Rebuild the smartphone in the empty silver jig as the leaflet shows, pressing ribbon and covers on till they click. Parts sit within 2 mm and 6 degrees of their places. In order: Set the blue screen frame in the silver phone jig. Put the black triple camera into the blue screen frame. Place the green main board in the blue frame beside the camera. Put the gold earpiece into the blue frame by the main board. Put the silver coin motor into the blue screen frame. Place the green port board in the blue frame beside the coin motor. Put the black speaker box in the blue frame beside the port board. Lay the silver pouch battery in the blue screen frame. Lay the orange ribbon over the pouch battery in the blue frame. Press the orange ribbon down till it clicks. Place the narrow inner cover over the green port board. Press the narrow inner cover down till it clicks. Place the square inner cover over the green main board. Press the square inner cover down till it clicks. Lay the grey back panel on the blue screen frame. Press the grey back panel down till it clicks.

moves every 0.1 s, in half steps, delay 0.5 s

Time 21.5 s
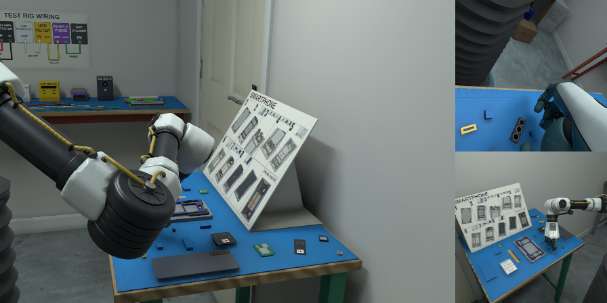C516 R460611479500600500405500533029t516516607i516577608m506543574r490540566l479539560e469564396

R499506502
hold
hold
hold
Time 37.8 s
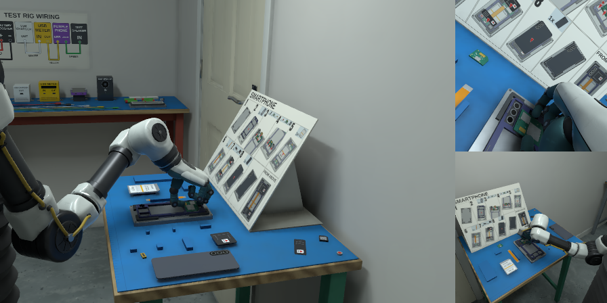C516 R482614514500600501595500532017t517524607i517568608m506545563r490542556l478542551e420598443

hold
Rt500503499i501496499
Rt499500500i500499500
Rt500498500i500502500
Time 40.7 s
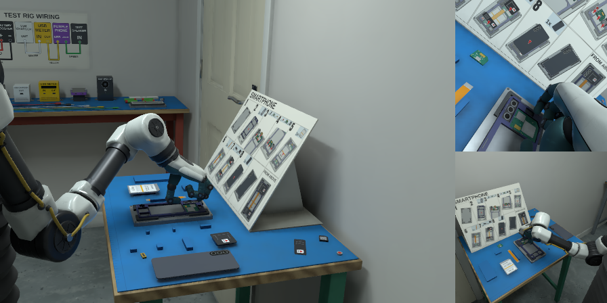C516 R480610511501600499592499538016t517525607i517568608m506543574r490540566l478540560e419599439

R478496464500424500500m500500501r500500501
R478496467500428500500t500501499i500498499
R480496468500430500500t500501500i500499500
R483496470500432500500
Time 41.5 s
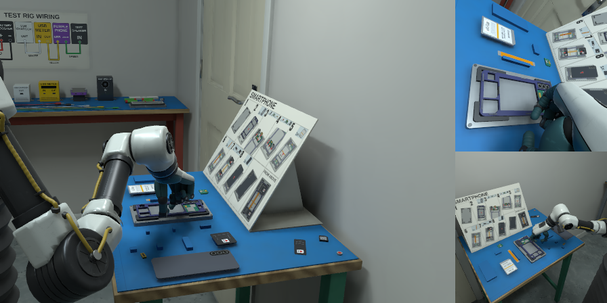C516 R470610495505600500513499599008t517530606i518562607m506543574r490540566l478539560e455579392

R492498472501434498500
R493496471501434498500
R493496468502430501500
R491496464502424501500
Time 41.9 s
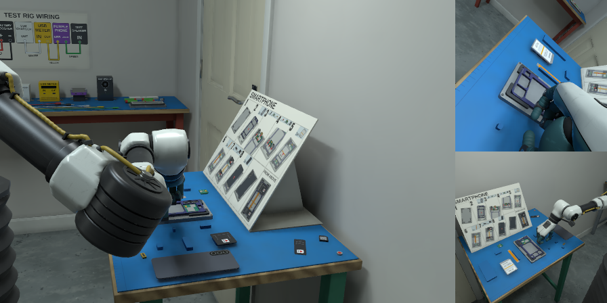C516 R467610488506600502463500593008t517531607i518563607m506543574r490540566l478539560e475544387

R490496461501422498500
R492498460501422498500
R493500455500420500500
R492498452500422500500
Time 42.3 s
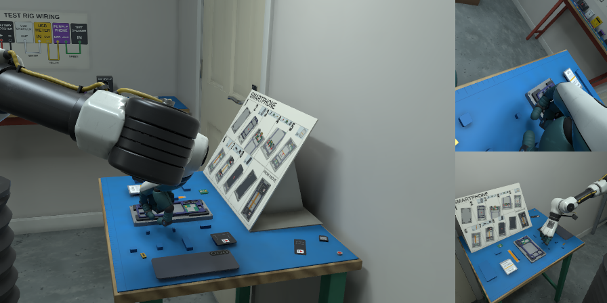C516 R465610481505600506423501564008t517531607i518563607m506543574r490540566l478539560e477539390

R494498451500426500500
R494498454500436500500
R493500461500452500500
R496498471498468499500
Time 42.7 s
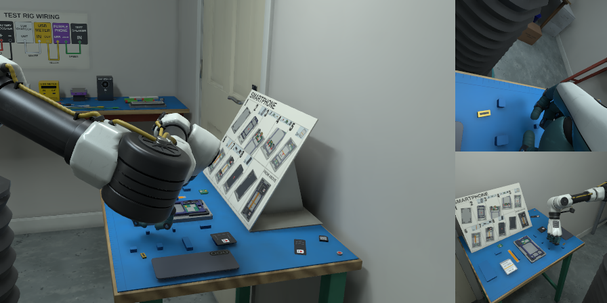C516 R463610473501600510401500511008t517531607i518563607m506543574r490540566l478539560e474553393

R498498483498484499500
hold
hold
hold
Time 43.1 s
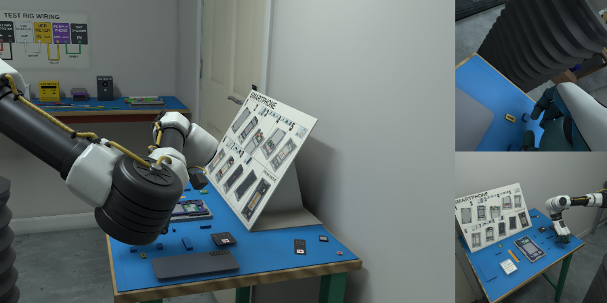C516 R462610463496599511408500461008t517531607i518563607m506543574r490540566l478539560e472558394

hold
R497498500
R500506497
R501514493500502500500
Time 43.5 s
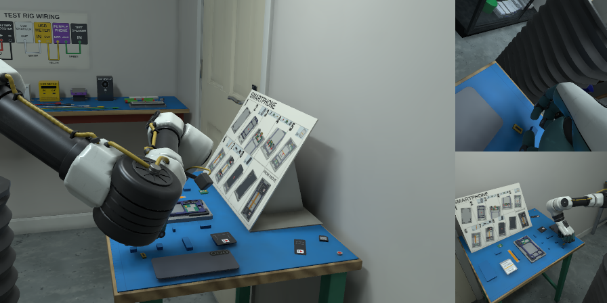C516 R461611460495599510413500451008t517531607i518563607m506543574r490540566l478539560e472558393

R501522496
R501526498500502500500
R497522500
R497512500
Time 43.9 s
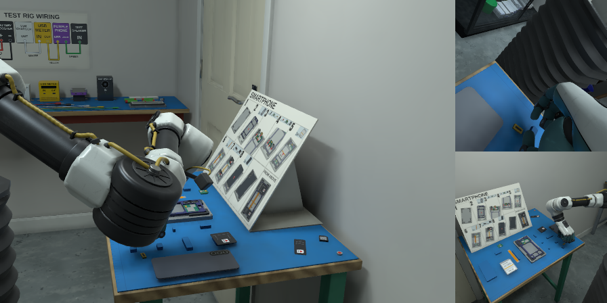C516 R461611459495599509413500451008t517531607i518563607m506543574r490540566l478539560e472558393

R497504500
R499500502
hold
R497498500
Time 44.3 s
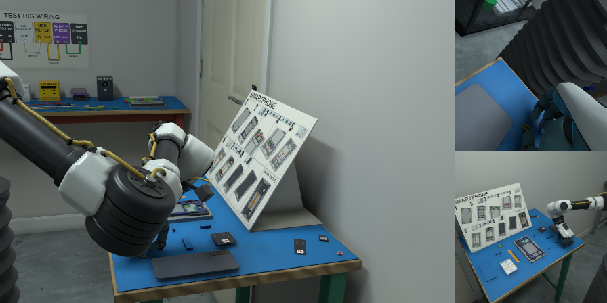C516 R462617459495599510412500453008t517531607i518563607m506543574r490540566l478539560e469562393

hold
hold
Rt500505500i500495501
hold
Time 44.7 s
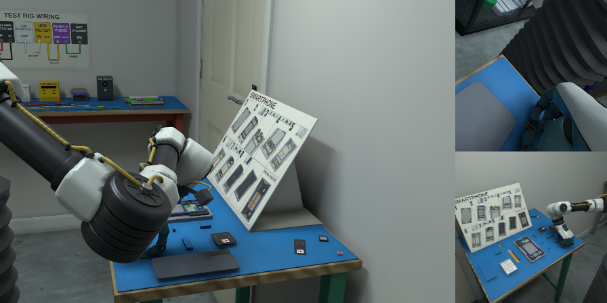C516 R462618459495599509412500453008t517531607i518563607m506543574r490540566l478539560e468564393

Ri500495500
Ri501494500
Rt500501500i501494500
Rt500502500i501494500
Rt500498499i500499499
Rt500501498i500497498m500500499r500500499
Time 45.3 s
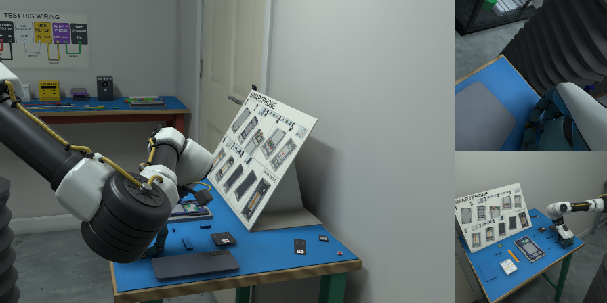C516 R462618459495599509412500453001t517535607i518559608m506543574r490540566l478539560e468564393

Rt501504497i501495496m500500497r500500497l501501498
Rt501506497i501495497l501501497
Rm500500497r500500497
Rt501507497i501494497m500500497r500500497l501500497
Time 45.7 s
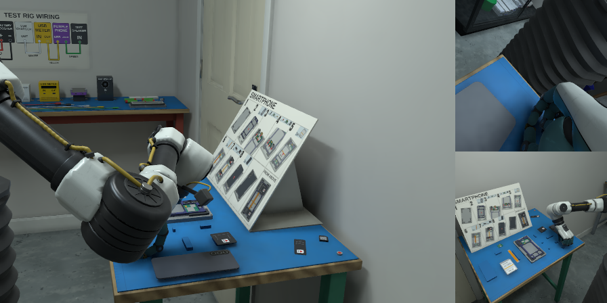C516 R462618459495599509412500453000t517535607i519554609m506543574r490540566l478539560e468563393

Rm500500497r500500497
Rm500500497r500500497l500500498
Rm500500497r500500497l500500498
hold
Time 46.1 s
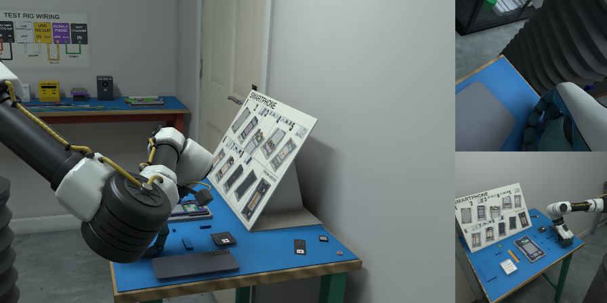C516 R462618459495599509412500453000t517535606i519554608m507543571r490540563l479540557e468564393

R499490502m500500497r500501497l500501498
R500480503500504500500
R501464514498522499500
R502454530498542499500m500501498r499501499l500501499
